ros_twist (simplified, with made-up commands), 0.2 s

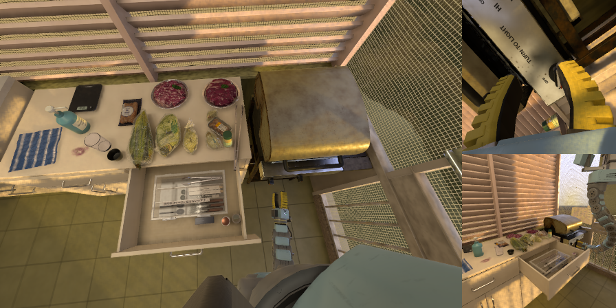R 125 -308 717, 59 -80 -5, 28 27 -92, 46. Base. Camera 257 -42 1618, 24 -27 -93, -75 -67 0

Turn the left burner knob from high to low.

twist: {linear: {x: 0.070, y: 0.062, z: -0.039}, angular: {x: 0.16, y: -0.35, z: 0.40}}
gripper: {position: 0.046}
cmd_vel: {linear: {x: 0.000, y: 0.000}, angular: {z: 0.00}}
